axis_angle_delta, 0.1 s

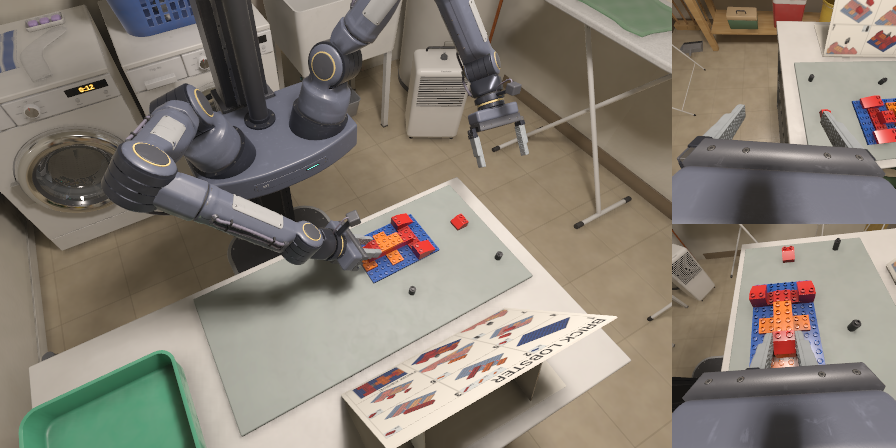R 473 63 914, 1 76 -64, 100 -1 0, 30. L 458 450 1003, 75 -14 -64, -18 -98 0, 110. Base. Camera 909 -254 1748, -52 27 -81, 49 87 -2

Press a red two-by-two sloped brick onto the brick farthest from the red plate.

right position: 0.0 0.0 -0.1; rotation: -0.58 0.81 0.03 0.1; gripper: 4.7
left position: 0.1 -0.4 -0.1; rotation: -0.02 0.02 1.00 2.5; gripper: 7.0
base: 0.0 0.0 0.0
